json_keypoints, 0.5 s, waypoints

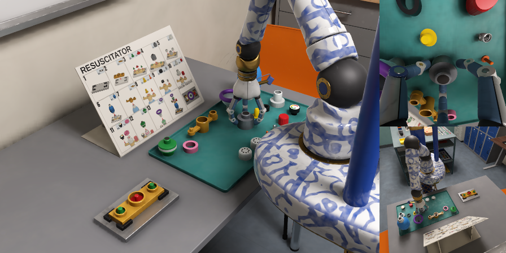R 421 -179 35, 0 0 -100, -59 81 0, 59, tips 0 -36 147, 33 19 147, -33 19 147. Base. Camera -248 896 833, 54 -64 -55, -78 -63 -3
{"arm": {"points": [421.2, -178.9, 155.1, 444.3, -210.8, 35.1, 398.0, -146.9, 35.1], "thumb": [0.0, -36.2, 146.8], "index": [33.1, 19.2, 146.8], "middle": [-32.7, 19.2, 146.9]}, "base": [0.0, 0.0, 0.000]}

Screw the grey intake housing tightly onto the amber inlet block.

{"arm": {"points": [421.1, -178.8, 155.3, 436.7, -200.3, 35.3, 405.4, -157.2, 35.3], "thumb": [0.0, 3.3, 127.6], "index": [-12.4, -6.5, 118.5], "middle": [12.6, -7.6, 117.7]}, "base": [0.0, 0.1, -0.001]}
